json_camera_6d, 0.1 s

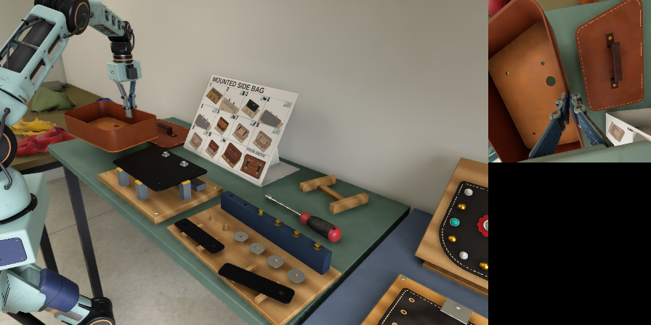R -423 -189 1215, -1 90 43, 62 -33 71, 3. Base. Camera 477, 2 -91 -41
{"arm": {"position": [-0.423, -0.189, 1.215], "rotation": [-0.786, -0.272, 0.555, 0.618, -0.329, 0.714], "gripper": 0.003}, "base": [0.000, 0.000, 0.000]}

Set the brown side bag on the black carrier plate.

{"arm": {"position": [-0.388, -0.187, 1.177], "rotation": [-0.778, -0.276, 0.565, 0.628, -0.308, 0.715], "gripper": 0.000}, "base": [0.000, 0.000, 0.000]}
